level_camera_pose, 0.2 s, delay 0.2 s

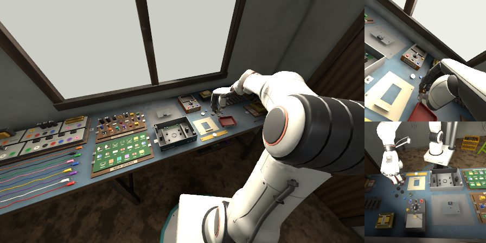R 224 514 612, -1 100 0, -36 -1 93, 15, tips 22 44 176, 33 79 178, 8 81 178, -14 61 79, -31 60 72. Base. Head 4 45. Camera 606, 0 71 70, 100 0 0
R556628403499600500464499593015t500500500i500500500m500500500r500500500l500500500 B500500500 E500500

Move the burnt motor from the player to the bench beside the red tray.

R577631414500600501464499593000t501510498i499494498m500495498r500500499l501500500
